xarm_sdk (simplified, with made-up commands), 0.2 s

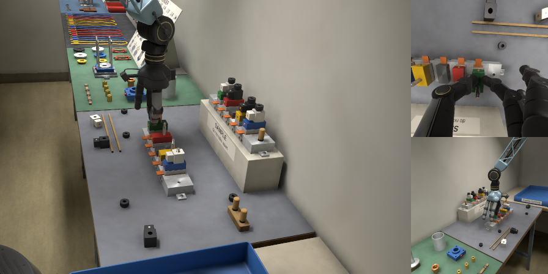R 629 -237 106, 0 0 -100, 39 92 0, 6, tips 0 -15 177, 30 94 177, 0 14 179, -30 100 175. Camera -73 -1199 681, 62 63 -47, 74 -66 9
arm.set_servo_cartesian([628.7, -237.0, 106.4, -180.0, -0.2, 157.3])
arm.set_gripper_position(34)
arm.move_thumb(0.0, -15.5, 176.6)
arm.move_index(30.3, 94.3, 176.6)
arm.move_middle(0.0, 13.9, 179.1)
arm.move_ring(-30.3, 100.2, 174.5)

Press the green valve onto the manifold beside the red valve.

arm.set_servo_cartesian([629.1, -238.4, 102.2, -180.4, -0.1, 157.3])
arm.set_gripper_position(0)
arm.move_thumb(0.0, 13.4, 160.6)
arm.move_index(30.3, 94.2, 176.7)
arm.move_middle(0.0, -29.0, 152.0)
arm.move_ring(-30.3, 99.8, 174.7)
